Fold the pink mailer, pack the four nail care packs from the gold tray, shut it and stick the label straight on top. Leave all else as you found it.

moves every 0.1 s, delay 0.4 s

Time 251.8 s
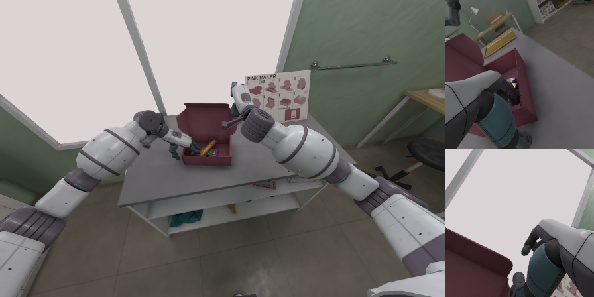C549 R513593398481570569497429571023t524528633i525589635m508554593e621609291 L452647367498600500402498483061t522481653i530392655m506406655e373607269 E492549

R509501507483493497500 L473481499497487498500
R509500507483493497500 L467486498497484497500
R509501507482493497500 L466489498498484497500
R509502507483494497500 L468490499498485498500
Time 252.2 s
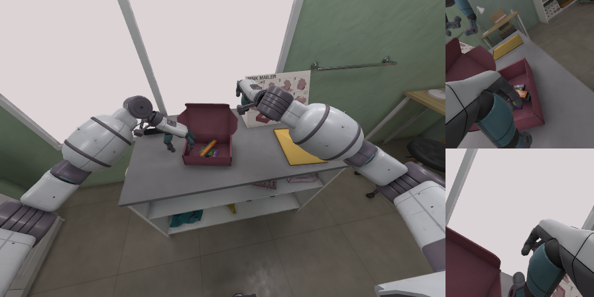C549 R519593399478585547488449585023t524528633i525589635m508554593e630594294 L448632367497600499403497477057t522481653i530403655m506404655e370601271 E492549

R509502507483494498500 L475492499498488499500
R508502507484494498500e494483514 L484495499499492499500
R507501506488495498500 L493499500
R505500504492497499500
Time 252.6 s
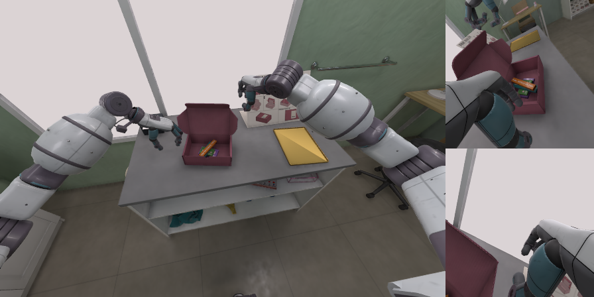C549 R524594402478595522477473593023t524528633i525589635m508554593e632584300 L435625367502600495410500455057t522481653i530403655m506404655e363598264 E492549

R503502501495499499500
R501501500
hold
hold
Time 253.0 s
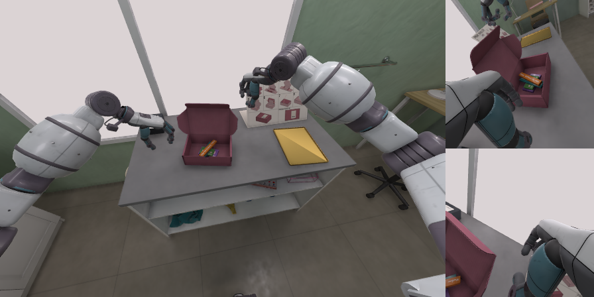C549 R527594403480598501469493595023t524528633i525589635m508554593e630577306 L429623366504600494415500447057t522481653i530403655m506404655e359596259 E492549

hold
hold
R500500499
R500499498
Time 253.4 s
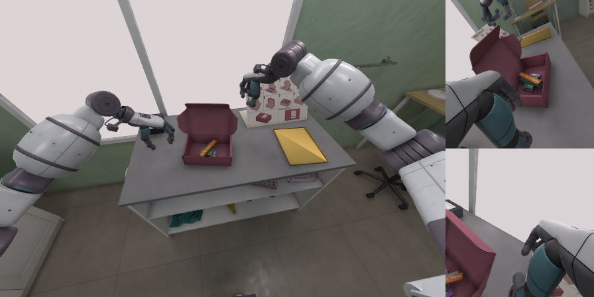C549 R528594403480598498469496595023t524528633i525589635m508554593e629576307 L429623366504600494415500447057t522481653i530403655m506404655e359596259 E492549

R500499498
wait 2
L500500500
Rt500498503i500502504m500500502
Rt500491512i500512514m500501518
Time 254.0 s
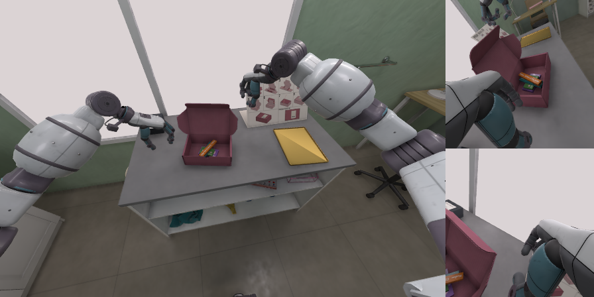C549 R527594403480598498469496595023t524528633i525589635m508554593e629576307 L429623366504600494415500447057t522481653i530403655m506404655e359596259 E492549

Rt500479520i501527519m498523546
Rt501466516i503530514m498560557
Rt500469507i505524505m498571541
Rt498481500m500556516
Rt497492499i503506499m500525501
Rt497496499i501503499m500509500
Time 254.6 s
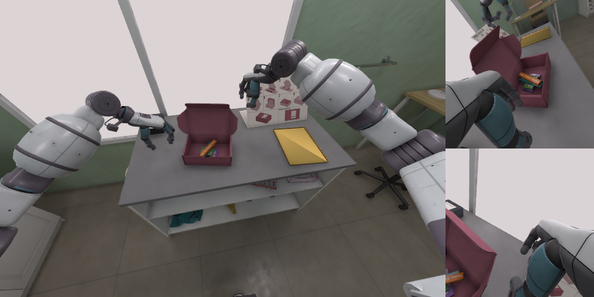C549 R527594403480598498469496595040t524519645i524603649m508556613e629576307 L429623366504600494415500447057t522481653i530403655m506404655e359596259 E492549

hold
hold
hold
hold
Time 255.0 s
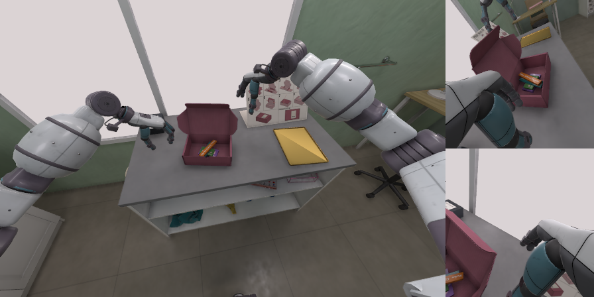C549 R527594403480598498469496595119t522488652i530628654m506628654e629576307 L429623366504600494415500447057t522481653i530403655m506404655e359596259 E492549

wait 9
R500501500t500506502i500496501m500499500 L500497504500497499500
R500503500t500509502i500492501m500496500 L500494509499493498500
R499506500t500512501i500489501m500492500 L500490516499489498500
R499508500t500512500i500489500m500490500 L500487522499486498500
R499509500t500510500i500490500m500489500 L500484525499484497500
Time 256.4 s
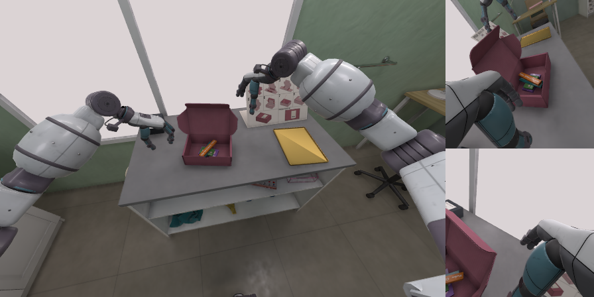C549 R527594403480598498469496595119t521486652i530629653m506631655e629576307 L429623367504600494416500446057t522481653i530403655m506404655e359596259 E492549

R499509501t500509500i500490500m500489500 L500483526500483497500
R498509500t500510500i500490500m500489500 L500483525500483497500
R498509500t500511500i500489500m500489500 L500483525499483497500
R498509500t500510500i500489500m500489500 L500484526499483497500
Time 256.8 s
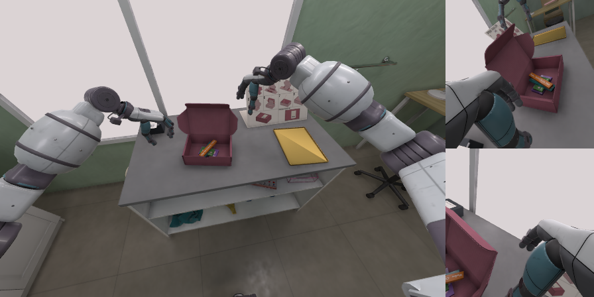C549 R527596403480598498469496595101t521499654i530618655m506623655e629577307 L429619373508599493424502435057t522481653i530403655m506404655e360596262 E492549

R499509500t500509500i500495500m500489500 L501486526500483497500
R499509500t500502500i500495500m500495500 L503490531500487497500
R498508500t500501500m500495500 L507496535500491498500
R498509501t500498500i500499500m500499500 L515503536
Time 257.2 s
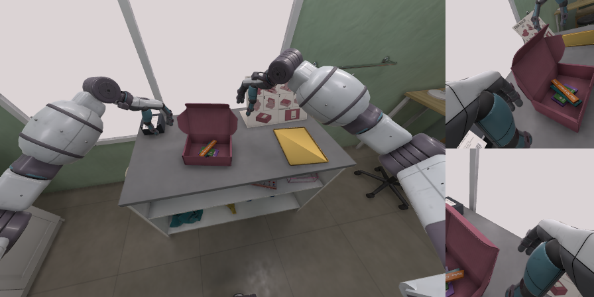C549 R527600403480598498469496595076t521511653i530605655m506609655e629579306 L429611384514599494444503417057t522481653i530403655m506403655e363595268 E492549

R499510501t500503500i500498500m500498500 L522507532501498501500e522498526
R499509500501500500500t500500499i500499500m500498500 L523506522e517498519
R499508500m500499500 L518503512
R498507499t500505500i500497500m500497500 L510501504
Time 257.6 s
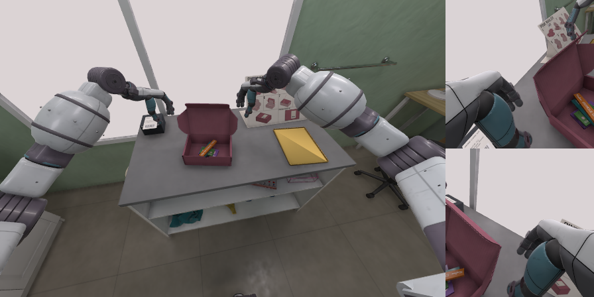C549 R526604403480598498469496595061t521517654i530597655m506600655e628581306 L431607397520598496461504408057t522481653i530403655m506403655e369594277 E492549

R498508499t500502500i501500500m500499500 L503501500
R498506500i500501500
R499504501
R500503500i500501500
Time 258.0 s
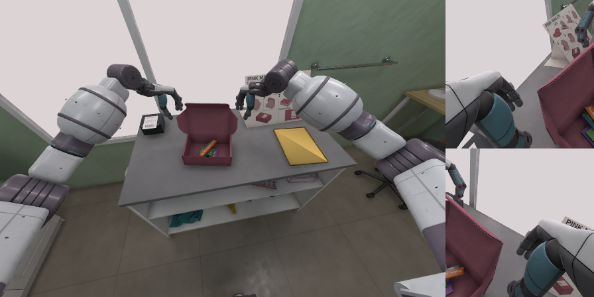C549 R525608403481598499469495595059t521518653i529596655m506598655e628582304 L440609407519598497463504407057t522481653i530403655m506403655e377593285 E492549

hold
L500500500
hold
hold
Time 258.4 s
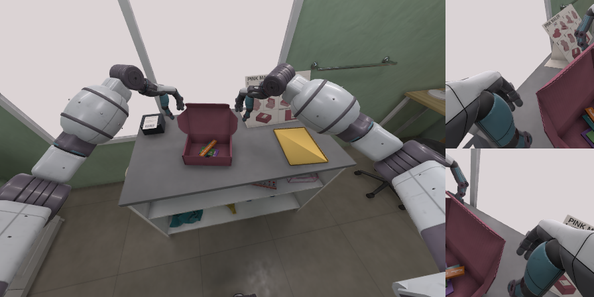C549 R525610403480598499469495595056t522520653i530596655m506596655e628584304 L441609408519598497463505407057t522481653i530403655m506403655e378593285 E492549

hold
hold
R500499500
hold
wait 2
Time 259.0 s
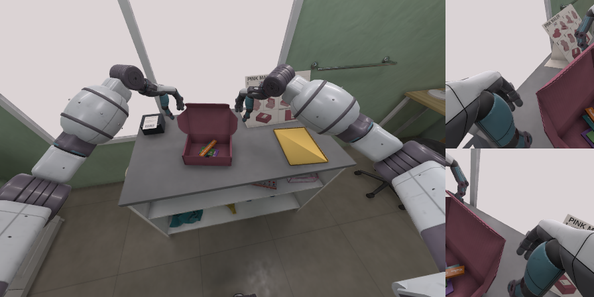C549 R525611403480598499469495595056t522520653i530597655m506596655e628584304 L441609408519598497463505407057t522481653i530403655m506403655e378593285 E492549

R497500500 L503500499
R494500500 L507501498
R488501499 L512501497
R484501498e492501506 L515501496
R482501496e492501506 L516501494
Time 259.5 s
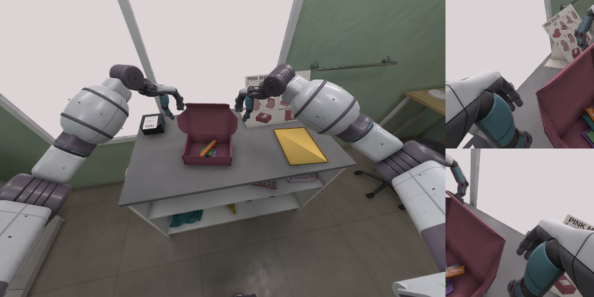C549 R524610403480598499469495595056t522520653i530597655m506596655e627584304 L441609408519598498463505407057t522481653i530403655m506403655e378593286 E492549

R483499495e492502506 L516500491
R483499493e492503505 L516499490
R483498492501500500500 L516498490501500499500
R484499490503500500500 L515499488503500499500
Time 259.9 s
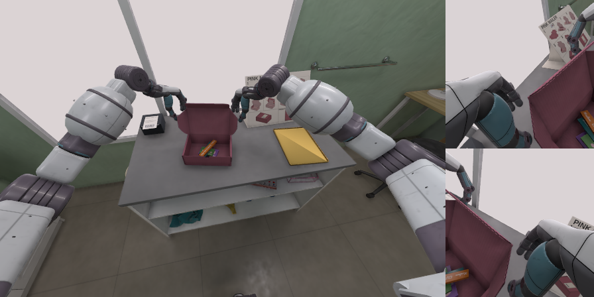C549 R519611402480598499469495595056t522520653i530597655m506596655e625584306 L446609406519598498463505407057t522481653i530403655m506403655e379594286 E492549

R486501486504500500500 L513501485504500500500
R490503482507500500500 L509502481506500500500
R494505479509500500500t501500501 L506504478509500499500
R497508477511500500500 L502508475511500499500
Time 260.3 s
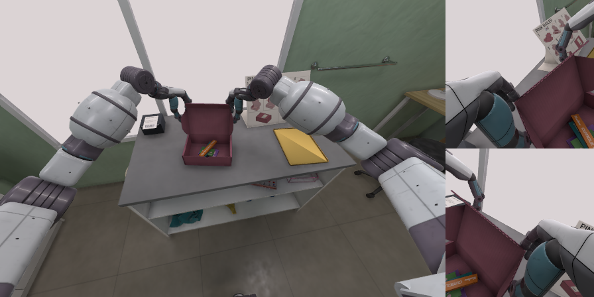C549 R512610399481598500469494595057t521519653i530597655m506597655e621585308 L453609402520598499463506407057t521481653i530403655m506403655e380596285 E492549

R499509476511500500500 L500510475511500499500
R500512477511501500500 L499512477511500500500t502500500
R500514479512501500500t502500500e512513480 L499513479512500500500
R499516480512500500500 L500515479512500499500
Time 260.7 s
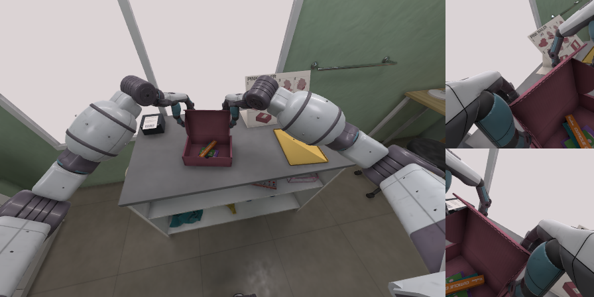C549 R508612390481597513469481593057t520519653i530597655m506597655e624590303 L456610393520597512463519409056t520481653i530403655m506403655e374603274 E492549

R499517481512500500500 L500517480512500499500
R499519483512500499500 L499519483512500499500
R500520484513500499500 L499521484512500499500
R501521486513501500500 L499521486513500499500
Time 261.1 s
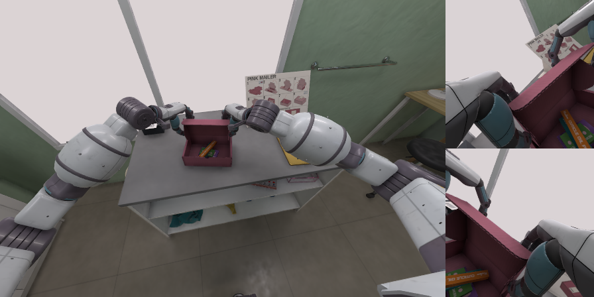C549 R508616382481594528469467589057t521519654i530597655m506597655e628594297 L456615385520594527463533413056t521480653i530403655m506403655e370608263 E492549

R501522489512501500500 L499521489512500500500t502501500
R501518493509500500500t501500499 L498518492509500500500
R502513496506500499500i500499500 L498513496506500500500
L498508499503500500500i500502500
